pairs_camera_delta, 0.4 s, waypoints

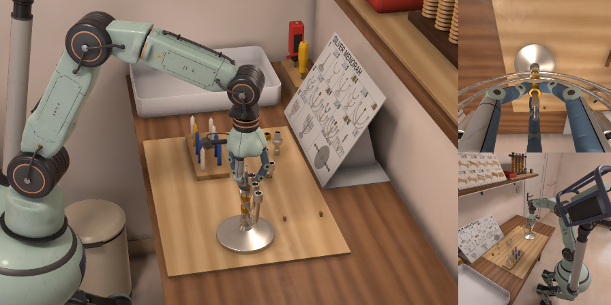R 38 67 1788, 0 84 54, 35 -51 79, 17, tips 0 -15 146, 14 8 146, -16 9 146. Base. Camera 1201, 0 -84 -54

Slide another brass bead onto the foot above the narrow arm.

position x=+0 y=+0 z=+0 rotation rx=+0.3 ry=+0.2 rz=+0.6 grip=-1 thumb thumb_x=+0 thumb_y=-1 thumb_z=+0 index index_x=+0 index_y=+1 index_z=+0 middle middle_x=-1 middle_y=+0 middle_z=+0 | base forward=+0 left=+1 turn_left=+0.0
